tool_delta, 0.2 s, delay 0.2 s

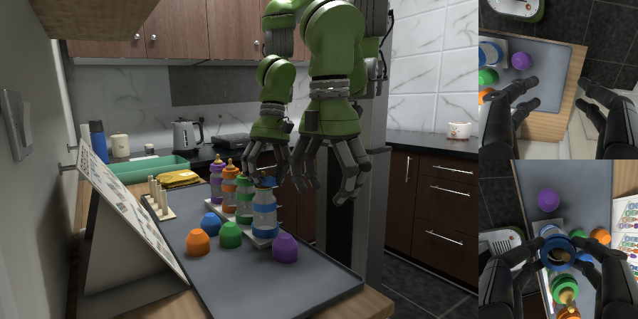R 53 198 646, -15 97 -21, -90 -22 -37, 36, tips 19 -26 145, 18 26 146, -18 26 146, -18 -27 146. L 140 161 450, 0 100 0, 59 0 -81, 55, tips 18 35 147, 18 -36 147, -18 -35 146, -18 35 146. Base. Camera 354, -1 22 98, 100 5 0

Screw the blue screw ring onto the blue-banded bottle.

R502503510508494500485t499520493i500470488m500471489r500531488 L500500500500500500501t500500500i500500500m500499500r500501500 B500500500
